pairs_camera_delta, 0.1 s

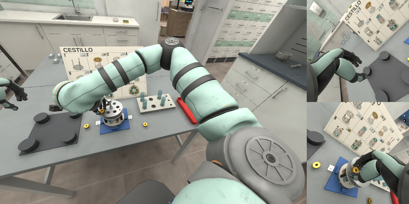R -226 39 465, -10 70 71, 0 -71 70, 16, tips 14 27 104, 20 55 105, 5 55 105. L -443 1 351, -10 70 71, 30 70 -65, 29, tips 12 -19 104, 20 -61 105, 5 -61 105. Base. Camera 496, 9 -69 -71

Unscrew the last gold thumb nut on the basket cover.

R: position x=+1 y=+0 z=+1 rotation rx=+2.1 ry=-16.1 rz=-16.6 grip=-16 thumb thumb_x=+0 thumb_y=+8 thumb_z=-2 index index_x=+0 index_y=-4 index_z=-1 middle middle_x=+0 middle_y=-5 middle_z=-2 | L: position x=+0 y=+0 z=+0 rotation rx=+0.0 ry=+0.0 rz=+0.0 grip=+1 thumb thumb_x=+0 thumb_y=+0 thumb_z=+0 index index_x=+0 index_y=-1 index_z=+0 middle middle_x=+0 middle_y=+1 middle_z=+0 | base forward=+0 left=+0 turn_left=+0.0
